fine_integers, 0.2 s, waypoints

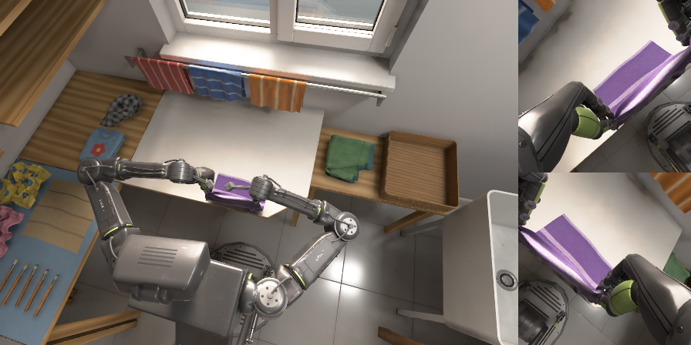R 363 -81 918, -35 2 -94, 92 20 -34, 0, tips 15 33 123, 21 46 124, 3 44 124, -13 47 122, -28 49 109. L 357 117 917, -35 0 -94, -92 19 35, 0, tips 15 -36 125, 22 -49 125, 5 -48 125, -13 -47 122, -28 -49 110. Base. Camera 95 -231 1887, 36 16 -92, 25 -97 -7
36284,-8119,91833,-18021,-21886,3057,0,1467,3335,12288,2060,4610,12414,312,4408,12410,-1294,4668,12168,-2800,4910,10919,35725,11743,91667,18124,-21923,-3277,0,1546,-3613,12467,2225,-4932,12539,526,-4779,12493,-1252,-4651,12176,-2753,-4906,10957,0,0,0

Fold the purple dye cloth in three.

37265,-8200,91036,-17863,-21645,3434,0,1734,5374,11577,1922,3327,11779,443,3973,12166,-1293,4751,12168,-2790,4984,10918,36733,11758,90915,17912,-21661,-3661,0,1795,-6346,11299,1906,-3415,11877,468,-4159,12171,-1251,-4721,12174,-2750,-4939,10954,2,3,1
